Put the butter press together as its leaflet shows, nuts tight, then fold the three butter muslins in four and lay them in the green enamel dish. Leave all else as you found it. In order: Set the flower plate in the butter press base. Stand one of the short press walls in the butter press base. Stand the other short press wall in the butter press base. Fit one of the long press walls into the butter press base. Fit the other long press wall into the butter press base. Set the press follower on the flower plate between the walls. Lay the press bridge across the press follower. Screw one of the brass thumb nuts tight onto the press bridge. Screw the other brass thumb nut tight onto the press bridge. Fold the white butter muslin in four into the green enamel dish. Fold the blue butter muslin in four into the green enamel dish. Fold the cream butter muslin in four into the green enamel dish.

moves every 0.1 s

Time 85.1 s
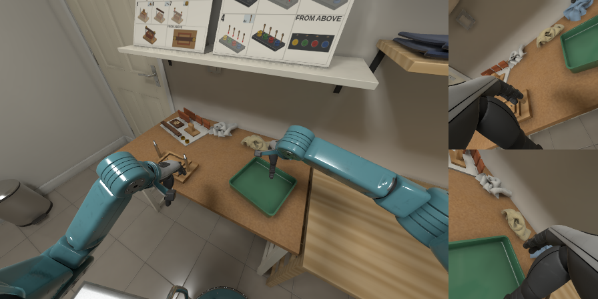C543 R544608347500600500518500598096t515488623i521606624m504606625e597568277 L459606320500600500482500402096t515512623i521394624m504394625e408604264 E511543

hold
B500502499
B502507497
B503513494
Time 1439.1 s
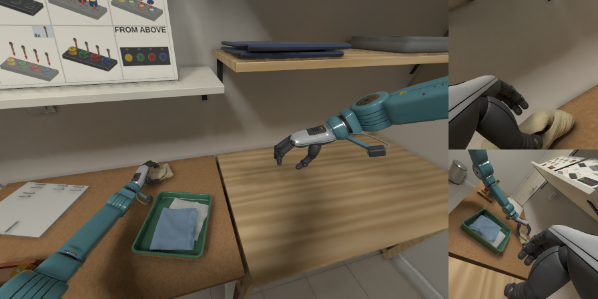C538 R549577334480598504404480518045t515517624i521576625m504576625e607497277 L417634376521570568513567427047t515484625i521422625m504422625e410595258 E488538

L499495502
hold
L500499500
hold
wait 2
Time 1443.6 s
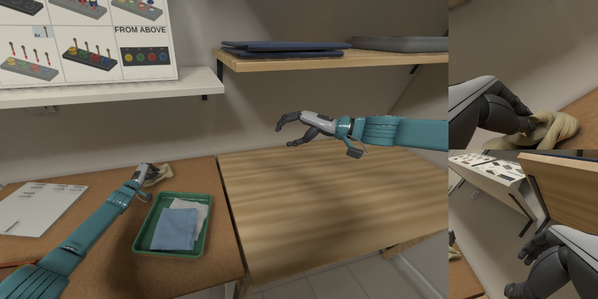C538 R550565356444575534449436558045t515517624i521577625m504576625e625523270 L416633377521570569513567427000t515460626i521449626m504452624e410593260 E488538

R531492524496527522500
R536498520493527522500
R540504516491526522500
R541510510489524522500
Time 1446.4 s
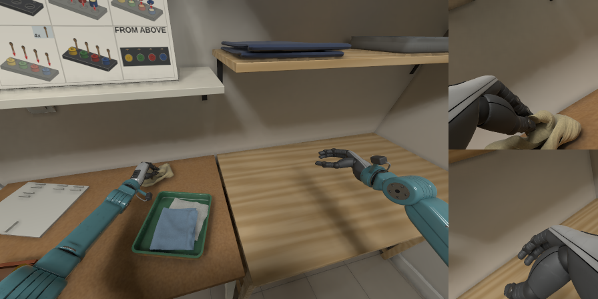C538 R590592355427542554560500580045t515517624i521577625m504576625e617589239 L416631377521570569513567427000t515460626i521449626m504452624e409593259 E488538

L501485499500501500500
L500482499
L501479499500501500500
L502476499500501500500
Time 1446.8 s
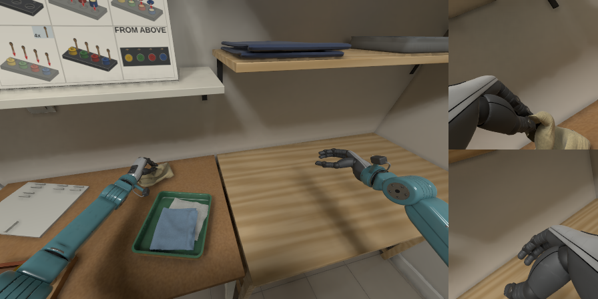C538 R590592355427542554560500580045t515517624i521577625m504576625e617589239 L416623377521570568512567427000t515460626i521449626m504452624e404592257 E488538

L503473500
L503473499500502500500
L502473499
L503473499500502500500
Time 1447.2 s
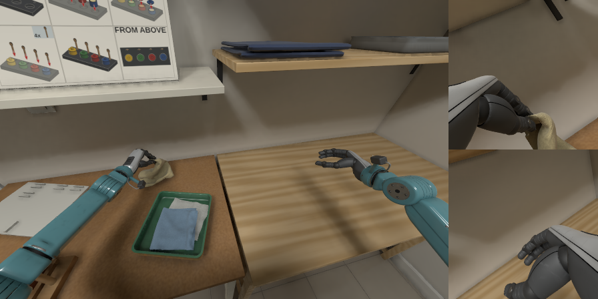C538 R590592355427542554560500580045t515517624i521577625m504576625e617589239 L418611377523570568511567427000t515460626i521449626m504452624e398588256 E488538

L504473499500502500500
L505473499500502500500
L506472499500502500500e487483502
L508472499500503500500e487482503
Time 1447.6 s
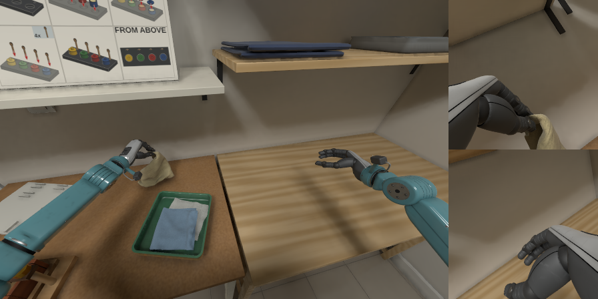C538 R590592355427542554560500580045t515517624i521577625m504576625e617589239 L420600376525570567509567427000t515460626i521449626m504452624e393582256 E488538

L508473499e489483503
L509475500500502500500
L510475500500503500500
L510476500500503500500
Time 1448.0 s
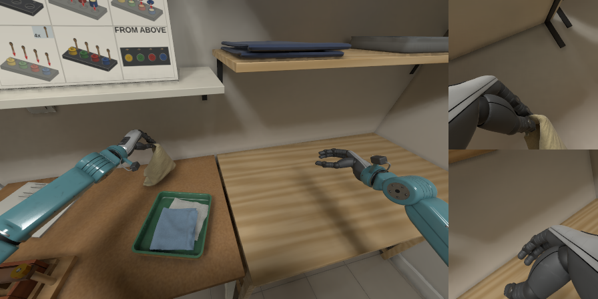C538 R590592355427542554560500580045t515517624i521577625m504576625e617589239 L424589376527570566506567426000t515460626i521449626m504452624e389575258 E488538

L511477500501503499500
L513479501501503499500
L515479501501503500500
L518479501501503500500
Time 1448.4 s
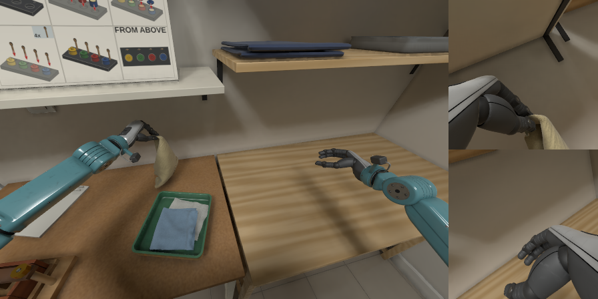C538 R590592355427542554560500580045t515517624i521577625m504576625e617589239 L430579376530569566503568427000t515460626i521449626m504452624e388570260 E488538

L519481502501503500500
L519483502501503500500
L519485502501503500500
L517487502
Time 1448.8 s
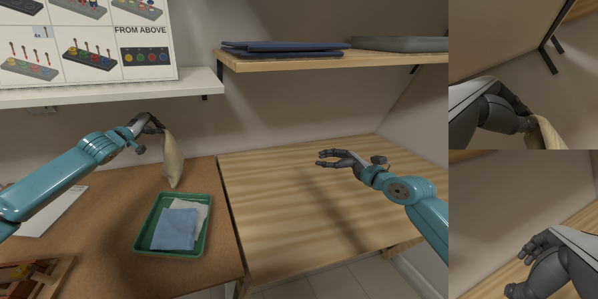C538 R590592355427542554560500580045t515517624i521577625m504576625e617589239 L438572377533568565500569428000t515460626i521449626m504452624e390568264 E488538

L514490502501502499500
L510493501
L507495501
hold
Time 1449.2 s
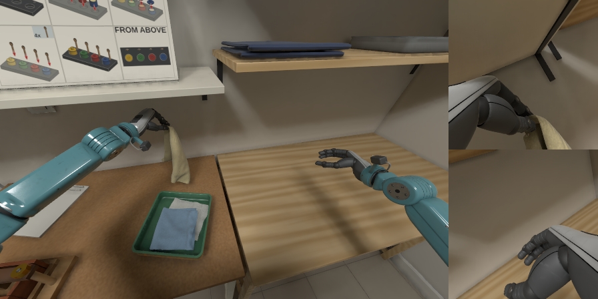C538 R590592355427542554560500580045t515517624i521577625m504576625e617589239 L442570378534567565500570428000t515460626i521449626m504452624e392567266 E488538

L502499500
hold
hold
hold
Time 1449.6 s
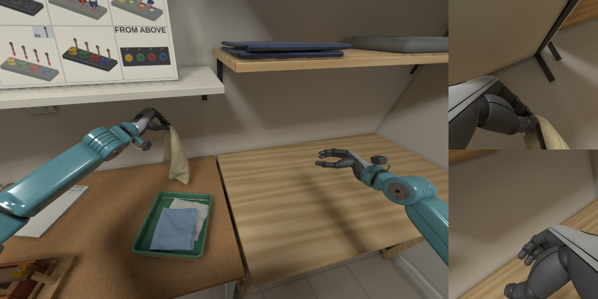C538 R590592355427542554560500580045t515517624i521577625m504576625e617589239 L443569378534567565500570428000t515460626i521449626m504452624e392567266 E488538

hold
hold
hold
hold
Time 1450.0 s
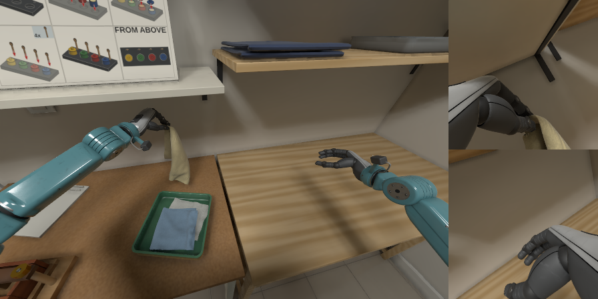C538 R590592355427542554560500580045t515517624i521577625m504576625e617589239 L443570378534567565500570428000t515460626i521449626m504452624e392567266 E488538

hold
hold
hold
hold
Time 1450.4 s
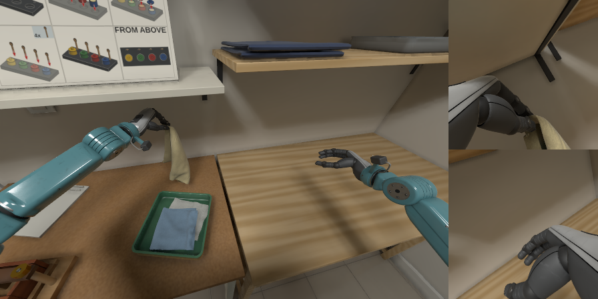C538 R590592355427542554560500580045t515517624i521577625m504576625e617589239 L443570378534567565500570428000t515460626i521449626m504452624e392567266 E488538

hold
hold
hold
hold
